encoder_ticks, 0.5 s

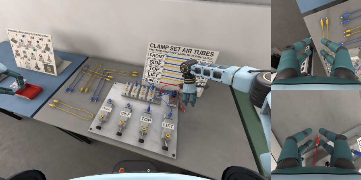R joints 87 39 -115 68 -80 96 63, 452 -333 66, -48 -21 -85, -74 61 27, 16, tips 19 -17 131, 19 15 131, -19 17 131, -19 -17 131. L joints 98 76 -91 67 -85 102 -43, 442 547 234, -8 -12 -99, 83 -57 0, 25, tips 19 20 131, 19 -20 131, -19 -20 131, -19 20 131. Torso joints 757. Base. Head -1 52. Camera 130 0 610, 62 -1 -79, -1 -100 0
3041,2497,739,2826,1141,3138,2761,16,19,-17,131,19,15,131,-19,17,131,-19,-17,131,3167,2915,1008,2809,1084,3211,1562,25,19,20,131,19,-20,131,-19,-20,131,-19,20,131,757,0,0,2048,2038,2638

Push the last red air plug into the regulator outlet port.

2974,2408,746,2688,1167,3151,2655,18,19,-17,132,19,17,131,-19,17,131,-19,-17,132,3167,2915,1008,2810,1084,3211,1562,25,19,20,131,19,-20,132,-19,-20,132,-19,21,132,757,0,0,2048,2038,2638
